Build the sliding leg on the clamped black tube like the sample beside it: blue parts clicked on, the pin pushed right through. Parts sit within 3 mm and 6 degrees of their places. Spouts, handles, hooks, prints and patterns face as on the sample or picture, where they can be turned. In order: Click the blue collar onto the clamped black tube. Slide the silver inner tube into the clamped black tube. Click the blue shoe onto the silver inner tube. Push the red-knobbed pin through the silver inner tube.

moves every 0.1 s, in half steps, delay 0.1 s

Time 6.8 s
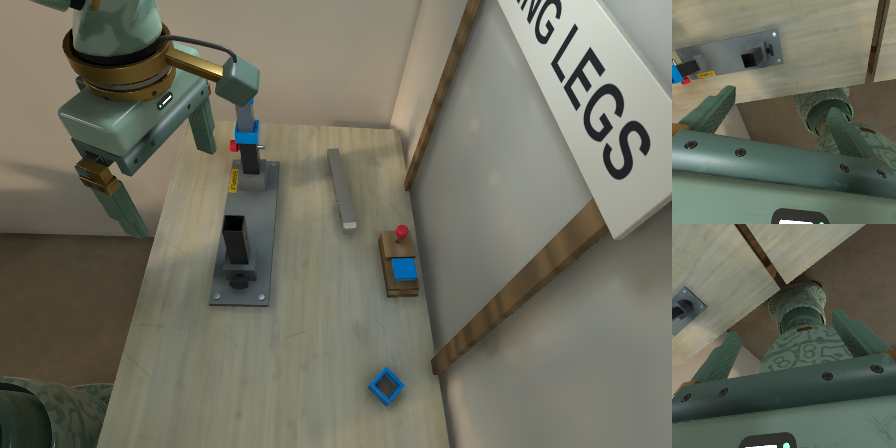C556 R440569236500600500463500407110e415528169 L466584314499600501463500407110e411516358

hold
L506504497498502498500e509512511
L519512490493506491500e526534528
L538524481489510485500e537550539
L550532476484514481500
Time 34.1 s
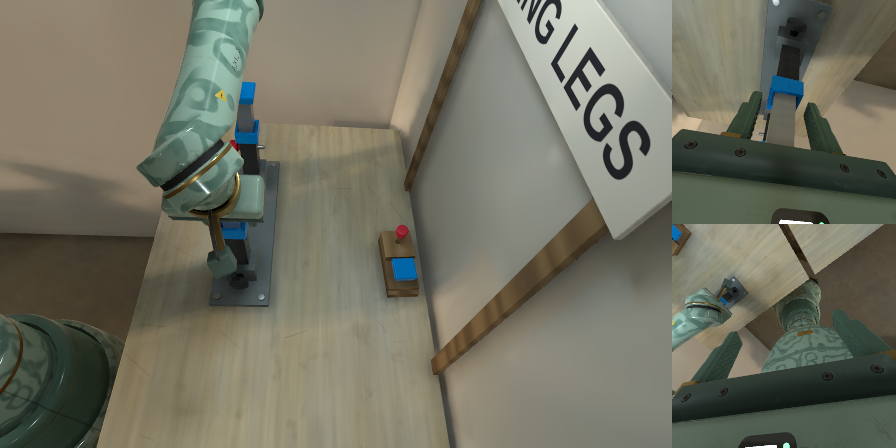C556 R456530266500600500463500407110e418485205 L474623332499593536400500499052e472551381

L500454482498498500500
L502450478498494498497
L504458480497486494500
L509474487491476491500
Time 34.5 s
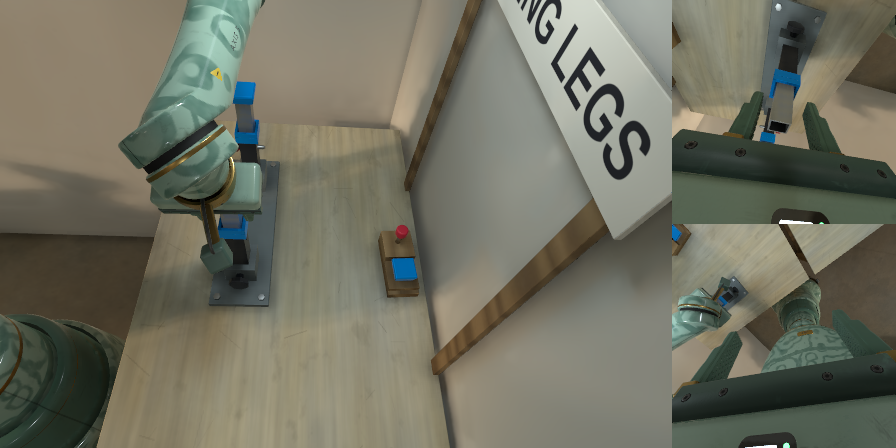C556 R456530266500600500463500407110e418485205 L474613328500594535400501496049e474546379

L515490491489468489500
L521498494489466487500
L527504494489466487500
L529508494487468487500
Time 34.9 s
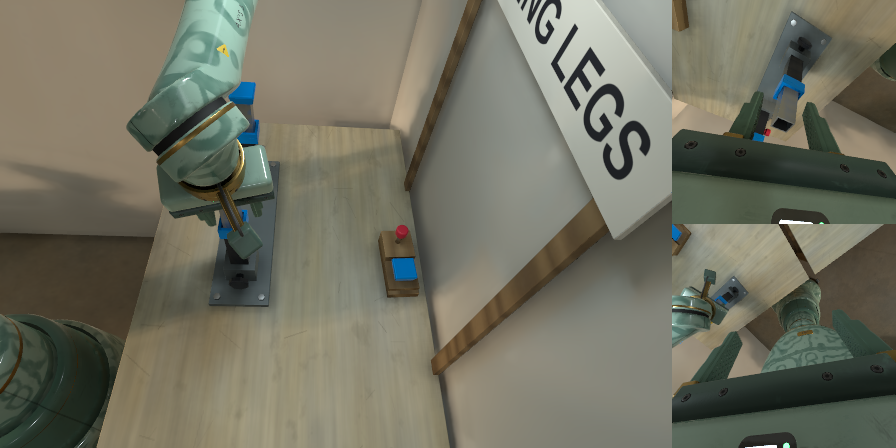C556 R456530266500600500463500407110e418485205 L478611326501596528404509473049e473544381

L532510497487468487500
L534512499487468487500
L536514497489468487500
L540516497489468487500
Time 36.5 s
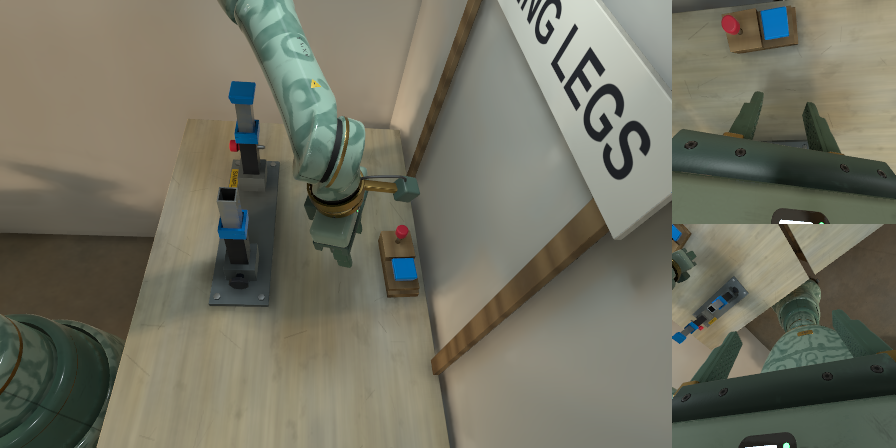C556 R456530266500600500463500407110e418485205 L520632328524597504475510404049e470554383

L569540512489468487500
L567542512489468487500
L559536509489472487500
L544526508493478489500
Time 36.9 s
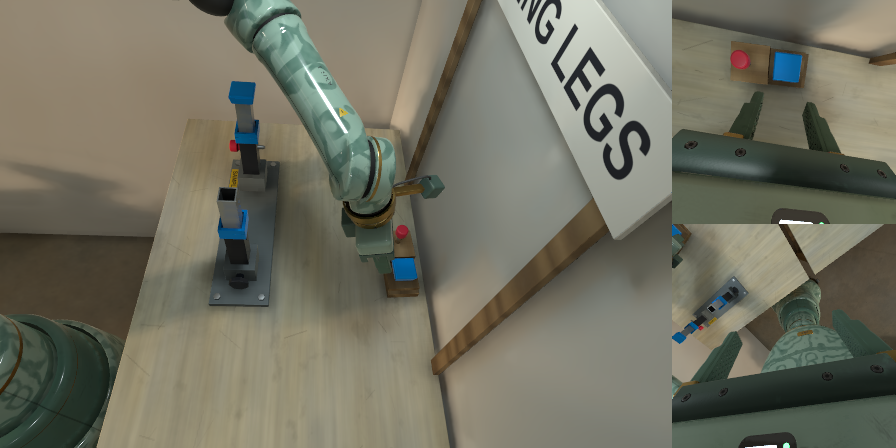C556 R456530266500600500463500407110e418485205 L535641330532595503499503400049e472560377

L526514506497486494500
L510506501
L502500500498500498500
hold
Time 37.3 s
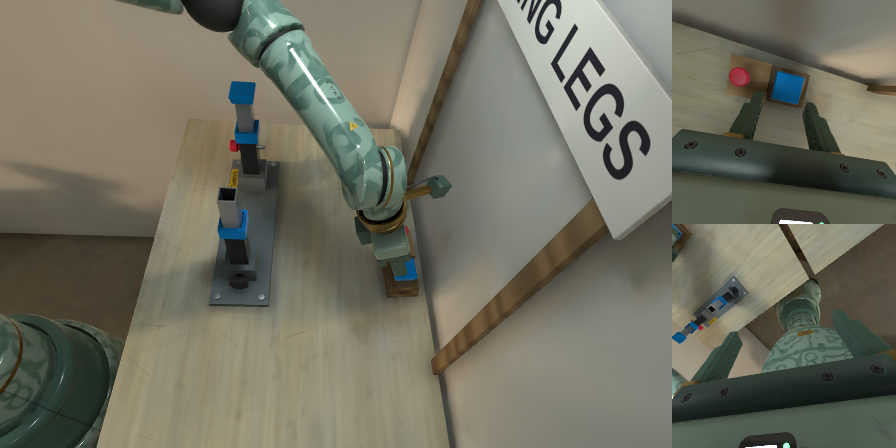C556 R456530266500600500463500407110e418485205 L540644331535594503508500400049e472563373

hold
L506508499
L514518497
L520530496
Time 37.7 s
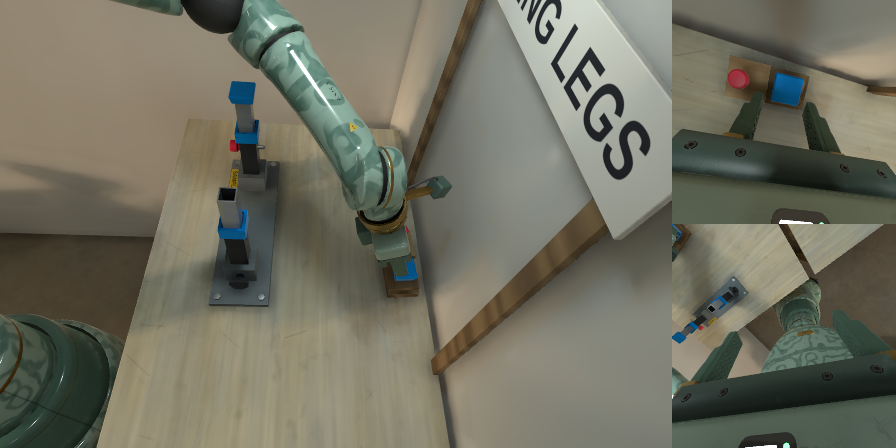C556 R456530266500600500463500407110e418485205 L541645331536593503508500400049e472563373

L520536496
L516534499
L510526501
L504514500
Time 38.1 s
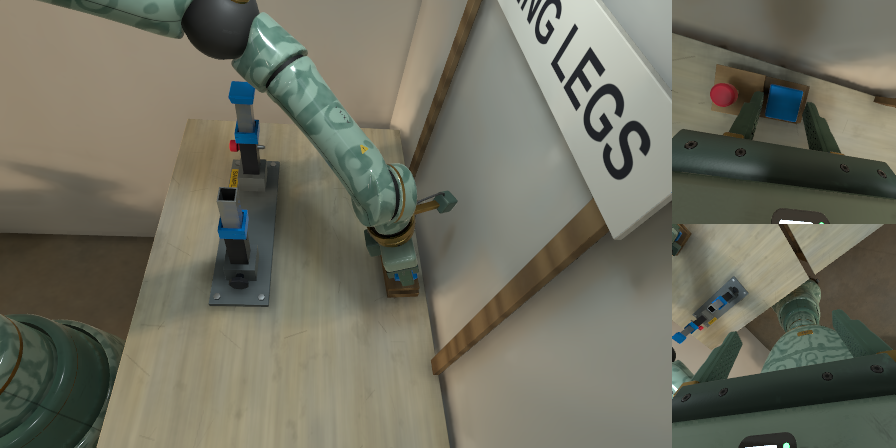C556 R456531266500600500463500407110e418485205 L546652330536593502508500400049e473567366

hold
hold
L500498502500500500460
L500498502500500500460
L500498500500500500460
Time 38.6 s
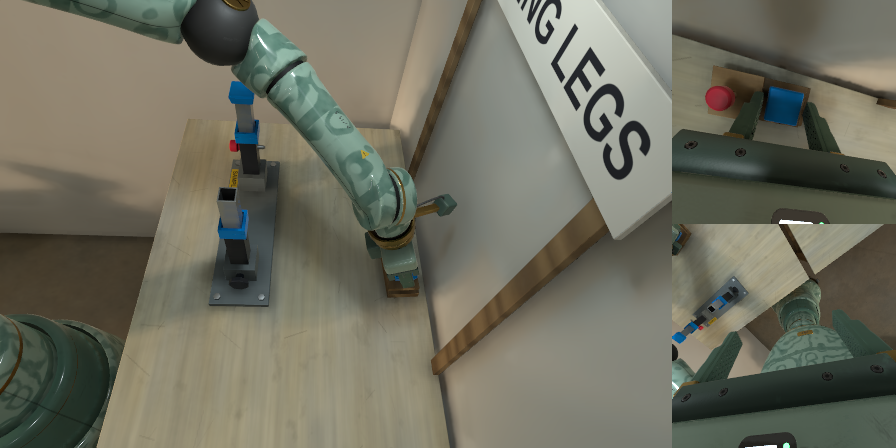C556 R456530266500600500463500407110e418485205 L546654330536593502507500400044e473568364

L498500500500500500490
L498496500500500500490
L500480500500502500490
L500464498500506500500
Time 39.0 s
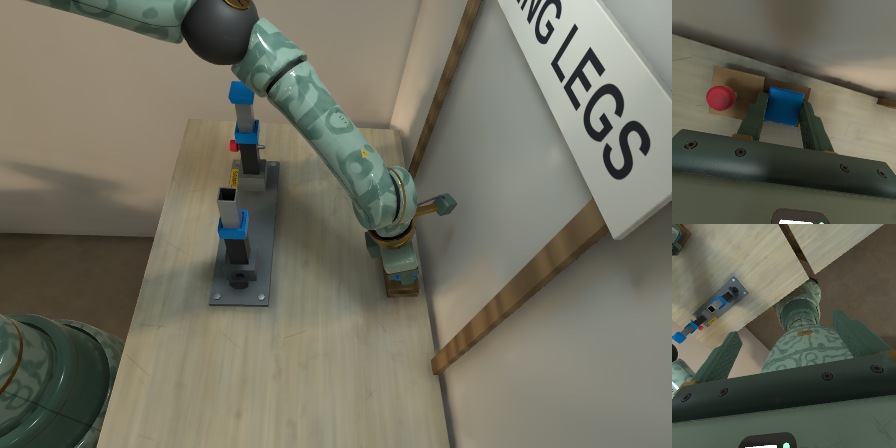C556 R456531266500600500463500407110e418485205 L546653330536593502507500400039e473568365

L490456497500518500500
L476452494500530500500
L466450493500536500500
L460452493500538500500
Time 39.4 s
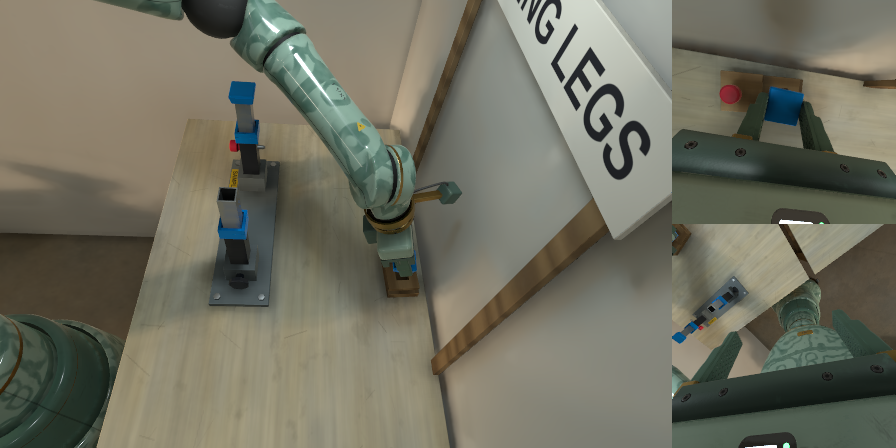C556 R456531266500600500463500407110e418485205 L543644330536593497491500400039e472564372

L454452494500538500500
L452450494500538502500
L448448494500538502500
L448448496500538500500
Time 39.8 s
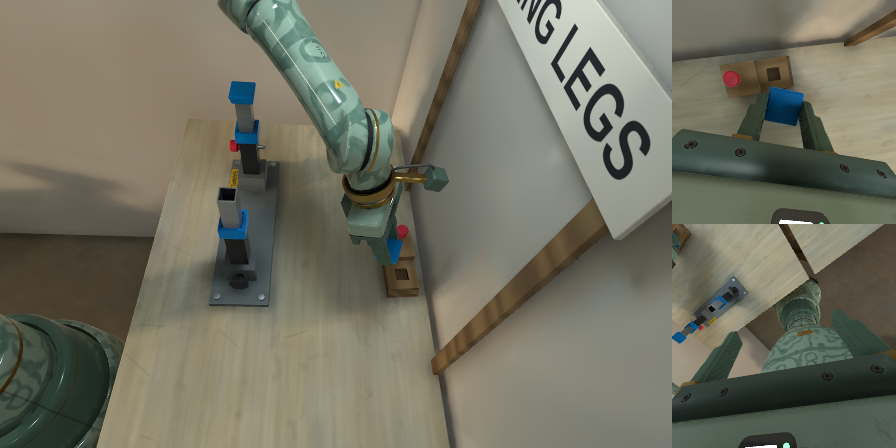C556 R456530266500600500463500407110e418485205 L533634328534593487464500407039e468558383

L446446497500540500500
L444444499500540502500
L444444501500538502500
L442446501500538502500
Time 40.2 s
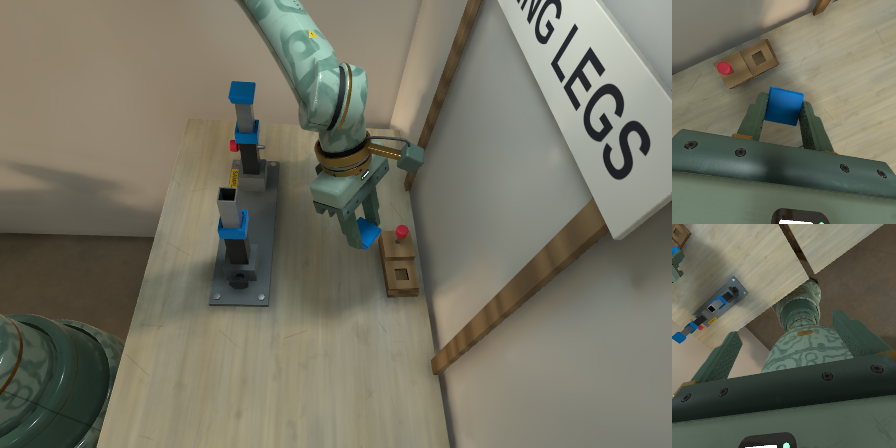C556 R456530266500600500463500407110e418485205 L521622328529593479440500420039e463551393

L440446503500538500500
L439448505500540500500
L439452507500540502500
L435456509500538502500
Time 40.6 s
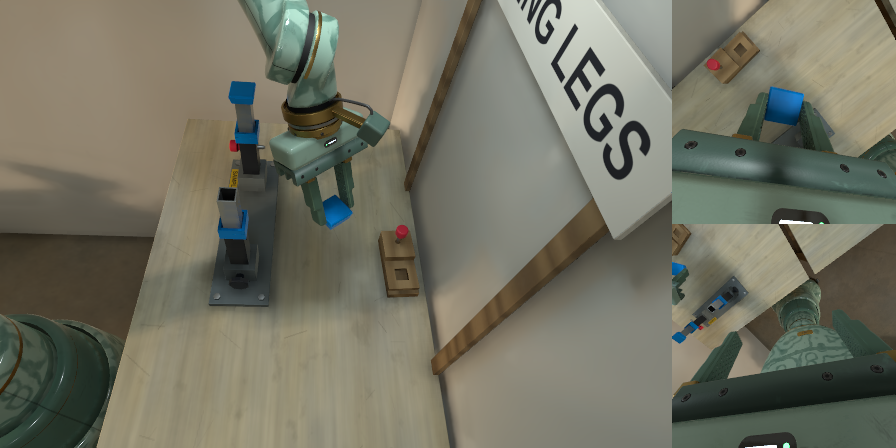C556 R456530266500600500463500407110e418485205 L509611329522593471420501440039e456545401

L431462508500538500500
L429466508500538500500
L427472508500538502500
L425478508500538502500
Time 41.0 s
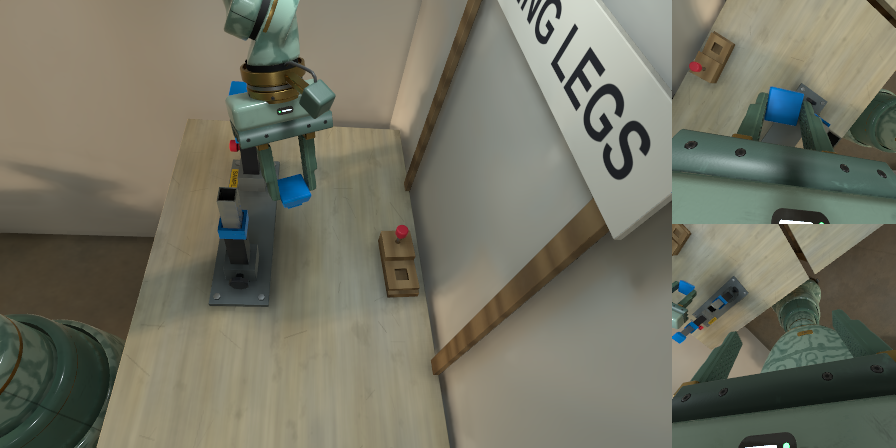C556 R456530266500600500463500407110e418485205 L494604331514593467406501465039e448539407

L421484507500538502500
L421488507500538502500
L433492504500532502500
L454496502500522502500
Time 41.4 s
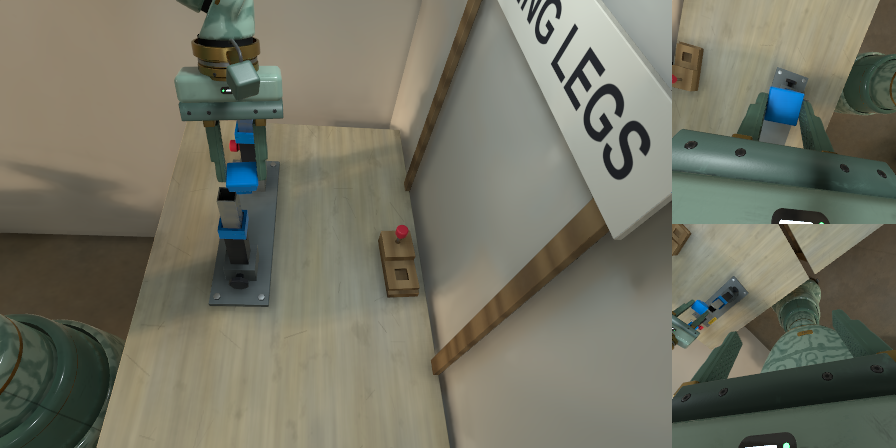C556 R456530266500600500463500407110e418485205 L478600333504593464400501491039e439535412

L476498500
L492500501500504500500
hold
hold
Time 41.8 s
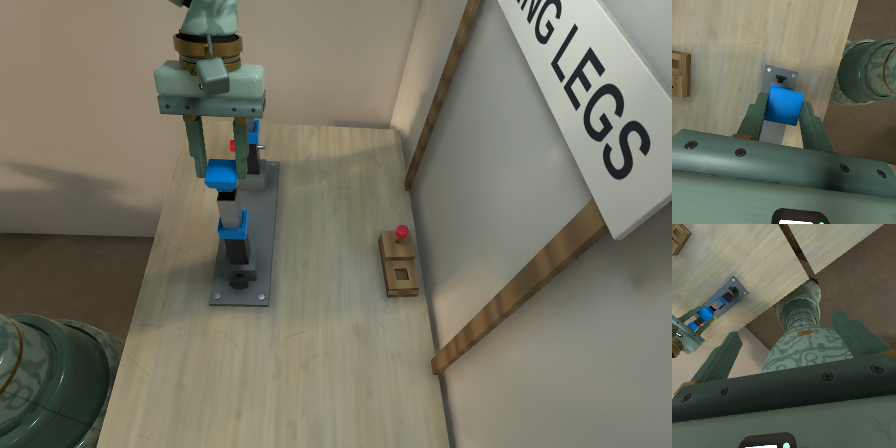C556 R456531266500600500463500407110e418485205 L473600333501593464400500499039e437533413

hold
hold
L501508494
L501518490498500502500
L501524492
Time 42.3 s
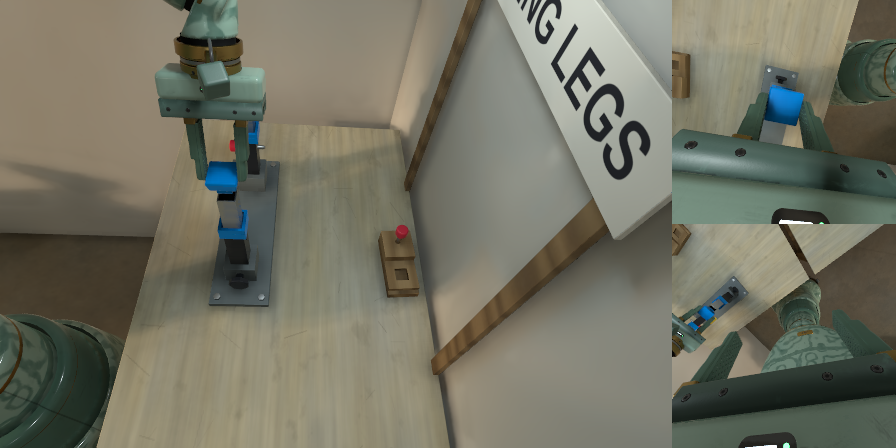C556 R456530266500600500463500407110e418485205 L473601332501593464400500499039e437534413

L500524498
L498524498
L498526496
L498526496
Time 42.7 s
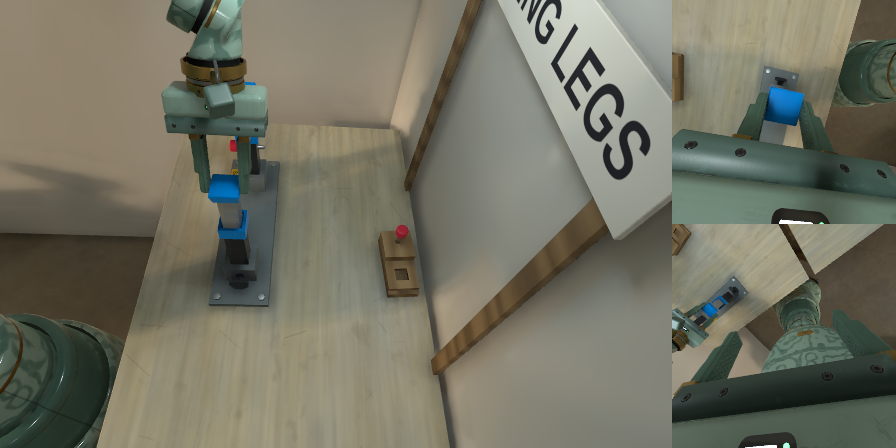C556 R456530266500600500463500407110e418485205 L473606332500593463400499499039e439535412

L498532496
L498534496
hold
hold
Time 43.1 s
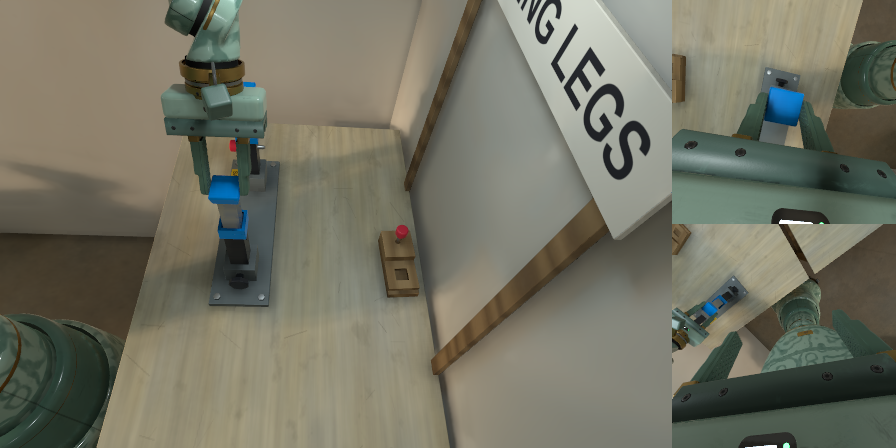C556 R455530266500600500463500407110e418485205 L473607331501592462400501499039e439535412

hold
L500518498502500502500
L500506498500500500512
L500504498
hold
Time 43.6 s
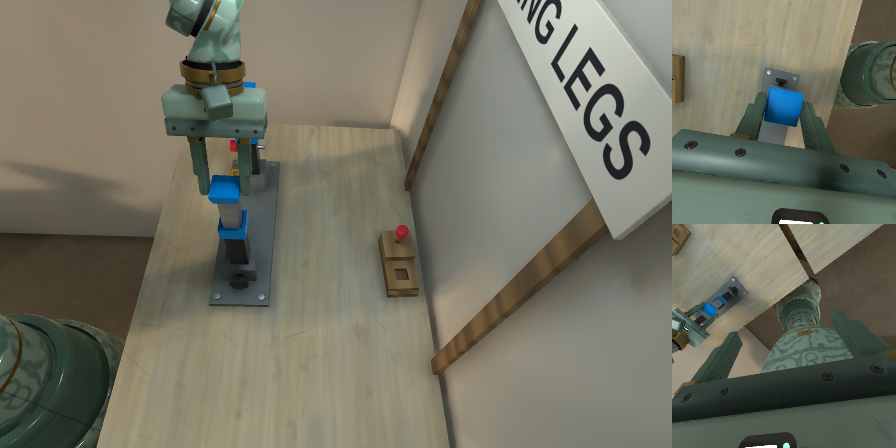C556 R456531266500600500463500407110e418485205 L473608331501592462400501499051e439535412

hold
L498494502
L500478504
L499456510500498500496
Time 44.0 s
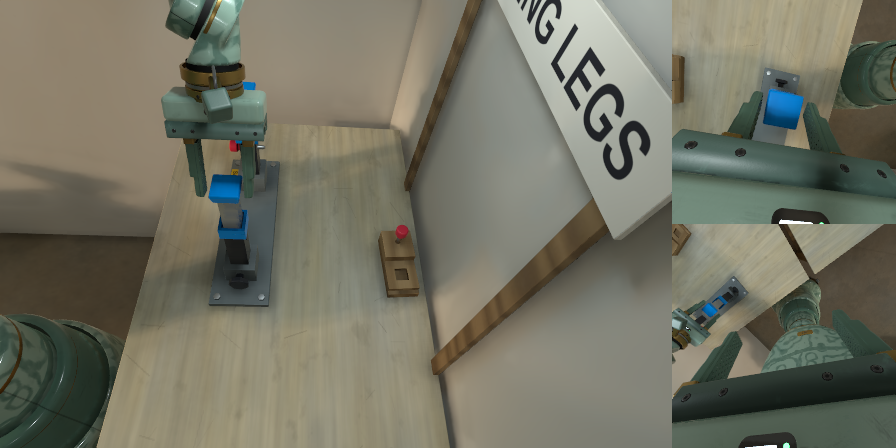C556 R456530266500600500463500407110e418485205 L473607331501592462400501499051e439535412

L496432518500492500500e465482515
L494414526500482500500e450480516
L502404528502474502500e455482514
L516406525502468502500e469484509
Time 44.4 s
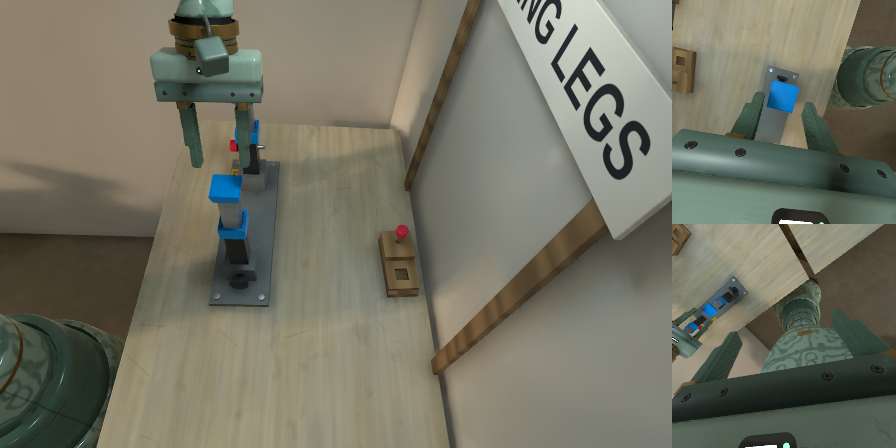C556 R456530266500600500463500407110e418485205 L473594335504592462400501492047e431531415

L539422513502464502500e502494500
L558440503502462502500e533506491
L577464490502462502500
L592484482502462502500
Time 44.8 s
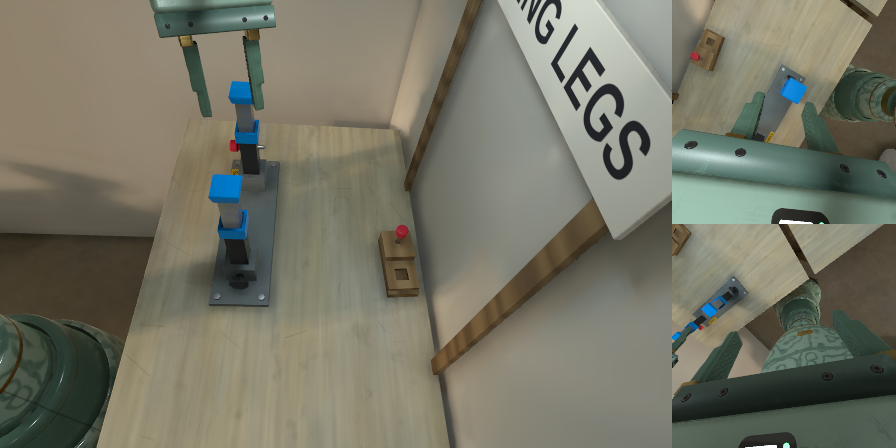C556 R456530266500600500463500407110e418485205 L480578338512593466405500467047e431530415

L598508478500464502500
L602524477500464502500
L598540478502468500500
L596552480502470500500
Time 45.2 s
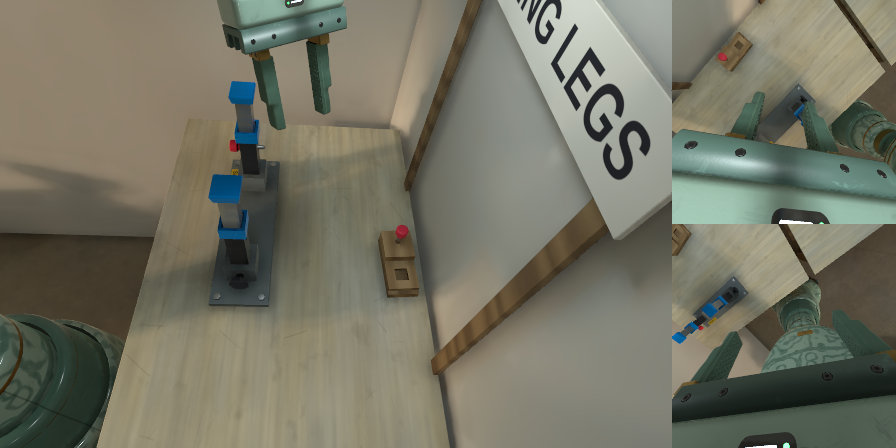C556 R456530266500600500463500407110e418485205 L501578335518594471417498444047e447536408

L589562487502470500500e552526458
L583570493502472498500
L576578498502474498500
L570586506502474500500
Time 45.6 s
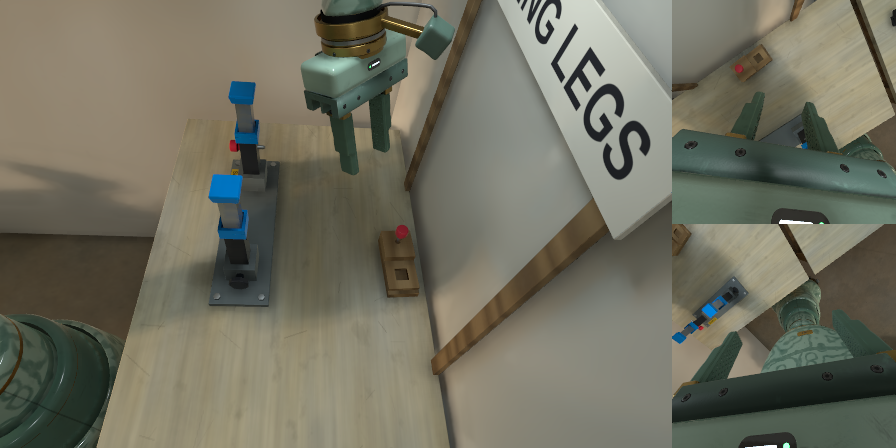C556 R456530266500600500463500407110e418485205 L520590331523594476431498427047e459542398

L561592515502474500500
L552596522502476498500
L542598530502478498500
L531598537502480498500
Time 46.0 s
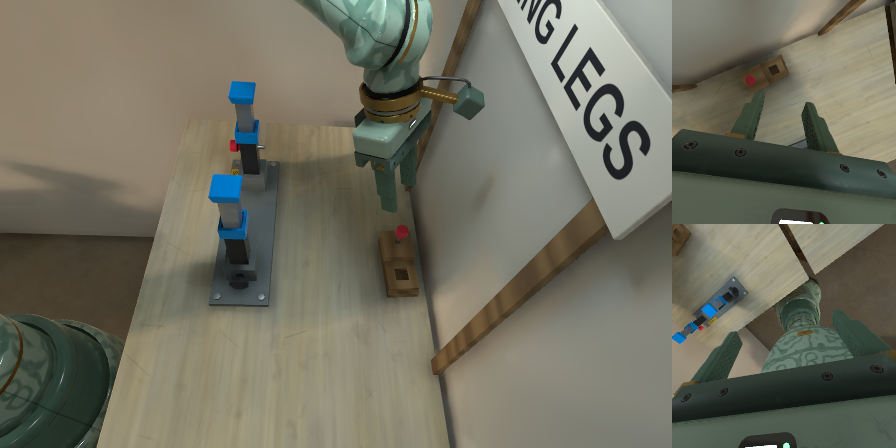C556 R456530266500600500463500407110e418485205 L534609334526595482446498416047e465550391

L522600544502480498500
L514596547502482498500
L507574541502486500500
L501552530502492500500
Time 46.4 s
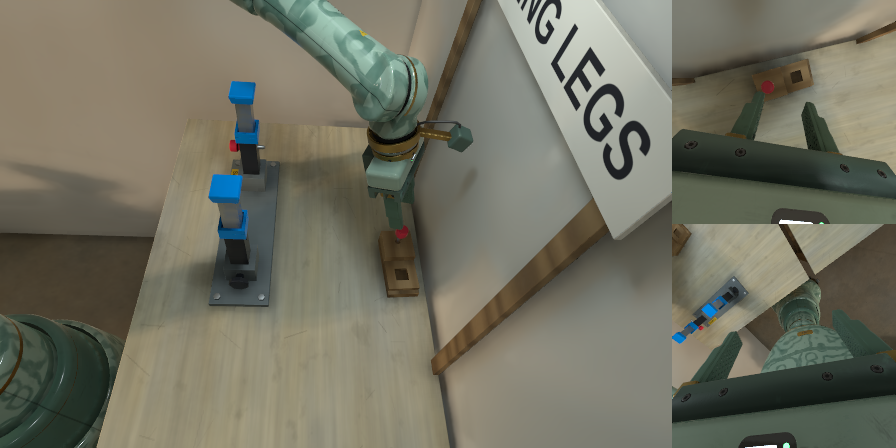C556 R456530266500600500463500407110e418485205 L540629342528595487459499409047e466557387

L498526518502496498500
hold
hold
hold
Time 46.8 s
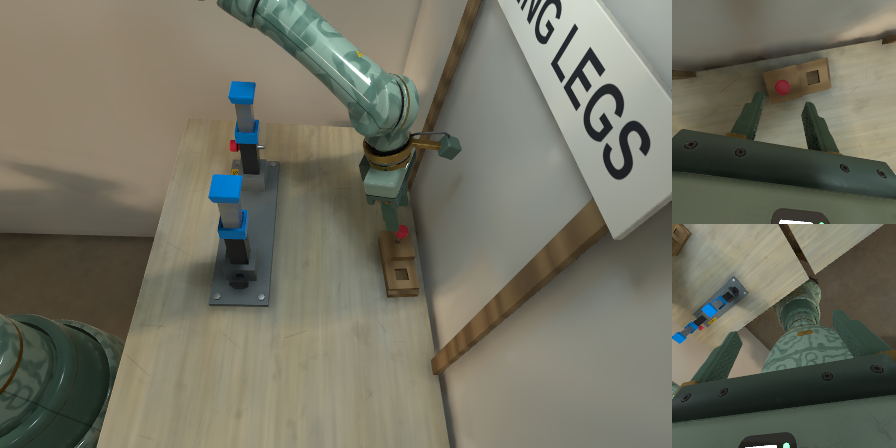C556 R456530266500600500463500407110e418485205 L540636346529595489463500407047e465560386

hold
hold
L500500502
hold
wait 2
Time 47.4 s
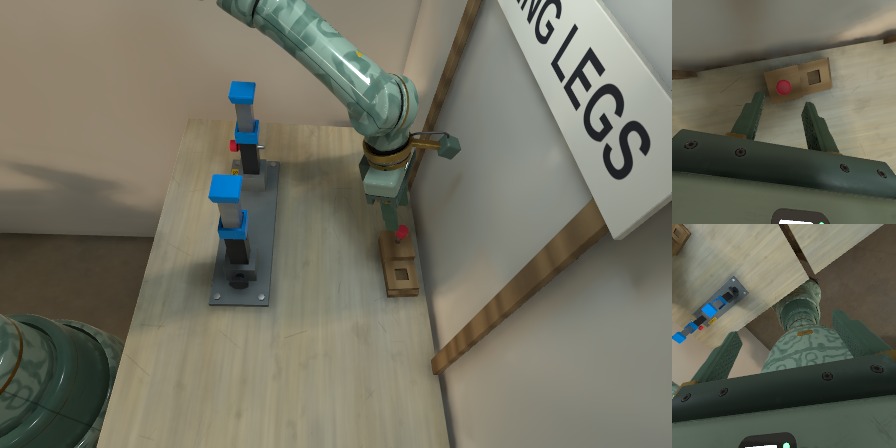C556 R456530266500600500463500407110e418485205 L540636346529595489463500407047e465560387

L506510499
L512524495
L517538493
L519544494
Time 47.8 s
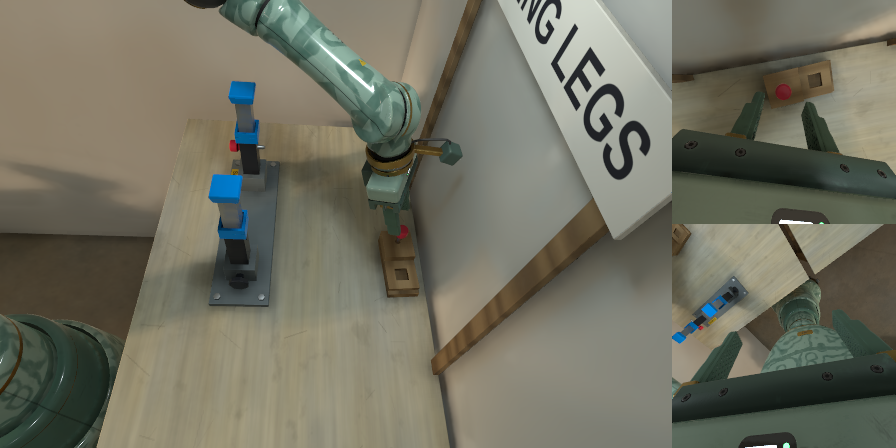C556 R456530266500600500463500407110e418485205 L542640346529595489463500407047e466562384

L514540495
L510530497
L504516498
hold
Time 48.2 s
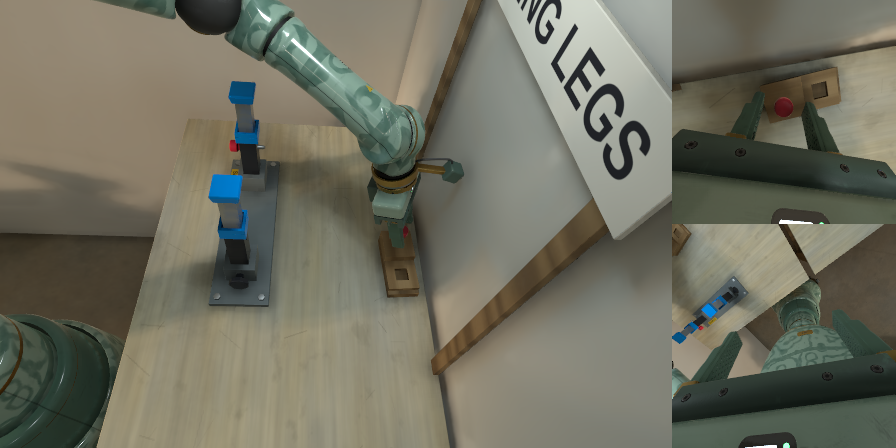C556 R456530266500600500463500407110e418485205 L545647345529595489463500407047e468567378

L498500500500500500500
L500498500500500500460
L500498500500500500460
L500498500500500500462
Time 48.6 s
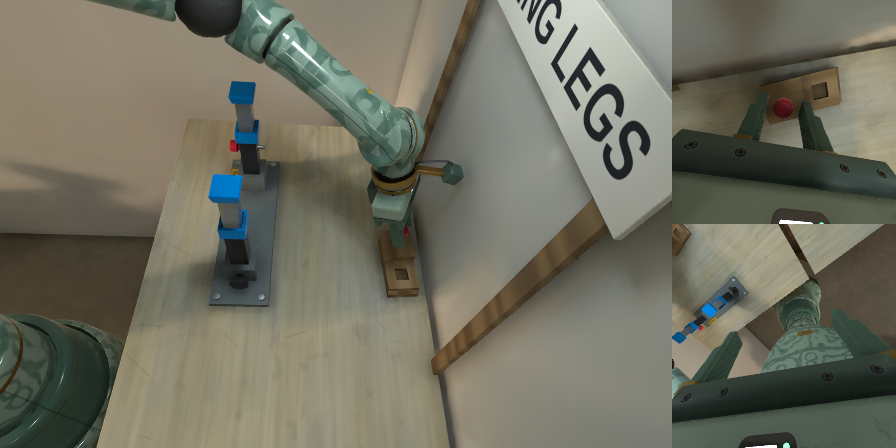C556 R456530266500600500463500407110e418485205 L545648345529595489463500407023e468567377

hold
L498496500
L498478500
L500456502500500498500
L495436512505506492500e490460541
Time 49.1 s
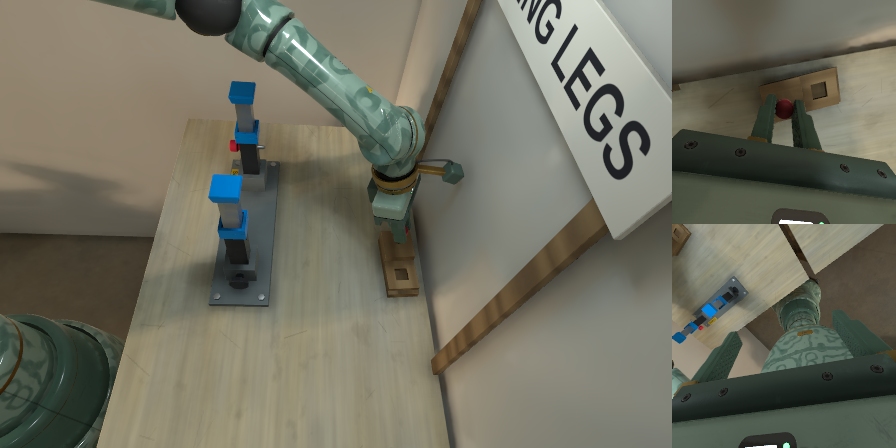C556 R456531266500600500463500407110e418485205 L545646345529595489463500407020e468566378

L484424523511510485500
L471416536514514477500
L460414547516516473500
L449418552516518473500
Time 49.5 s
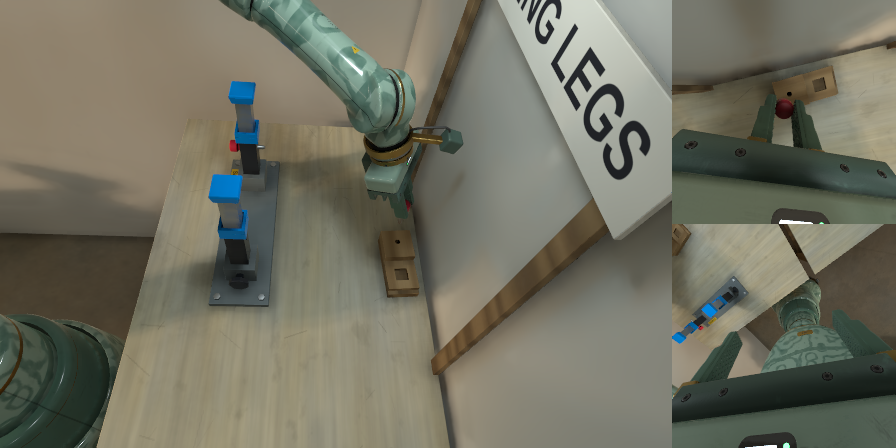C556 R456531266500600500463500407110e418485205 L542631349538592493458511410020e463557390

L441422555516518473500
L433430555518518473500
L430436550518518471500
L424446546518518471500
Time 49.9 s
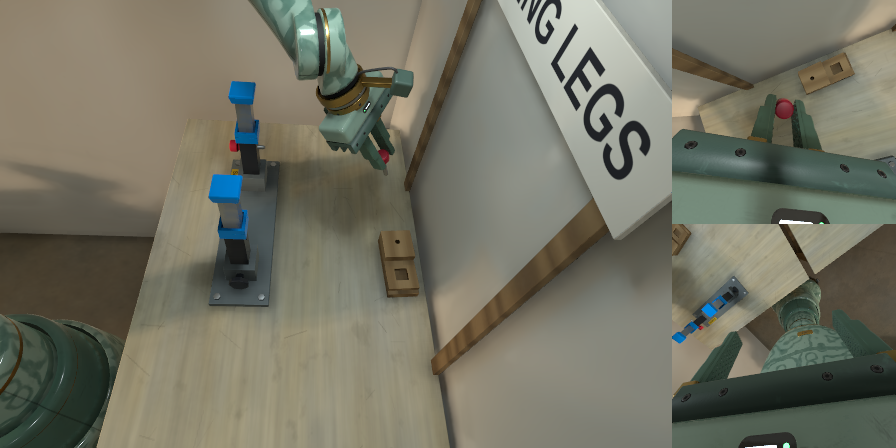C556 R456530266500600500463500407110e418485205 L529615361555583498451531419020e448544406

L420456539518520471500
L417470533520520472500
L416480525520518472500e436454519
L416490515518518471500
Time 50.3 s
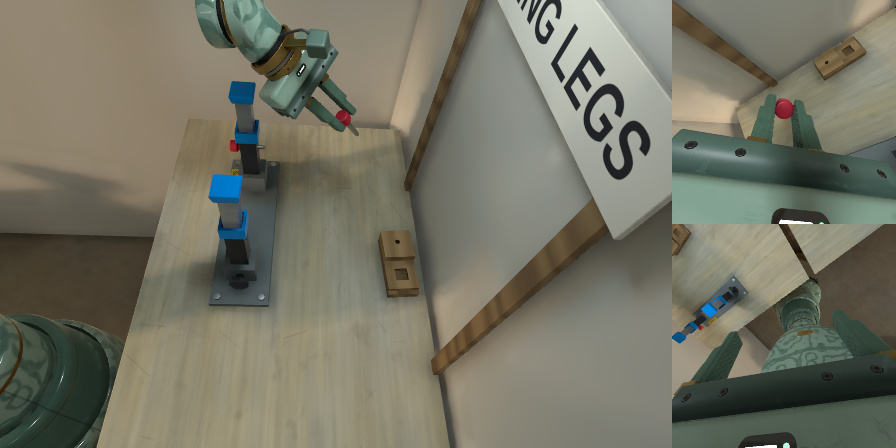C556 R456530266500600500463500407110e418485205 L512605369572570500450552431020e432529414

L417500505518520471500
L414512495518520471500
L417520485518518471500
L420530473518518471500
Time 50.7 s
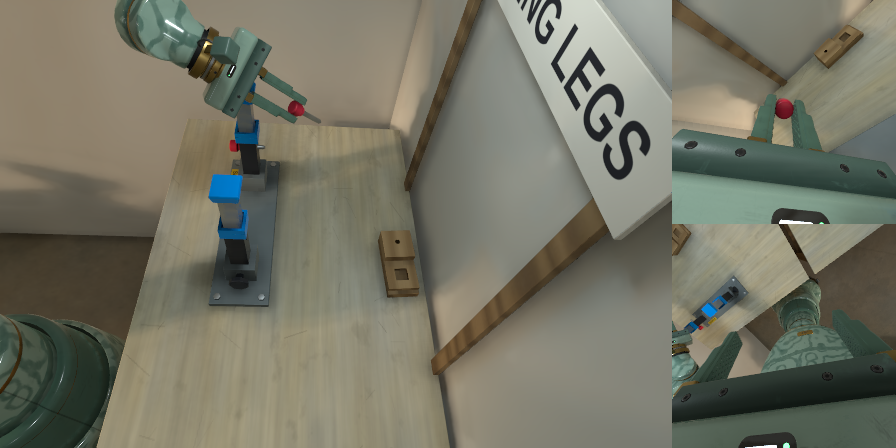C556 R456530266500600500463500407110e418485205 L494605371585553498454571446020e424525416

L421538463519520469500
L423544455519520469500
L428548446518520471500
L431552438518518471500
